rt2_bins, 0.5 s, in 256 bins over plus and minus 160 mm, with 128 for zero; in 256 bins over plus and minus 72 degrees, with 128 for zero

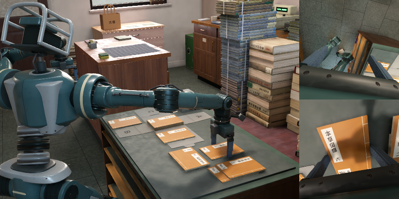R 249 -683 23, 0 1 -100, -73 -68 0, 110. L 370 154 225, 0 0 -100, 67 -74 0, 110. Base. Camera -1055 -912 726, 87 36 -34, 37 -93 -5

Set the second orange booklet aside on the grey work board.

0 127 127 137 128 128 128 0 128 128 128 128 128 128 0 128 128 128
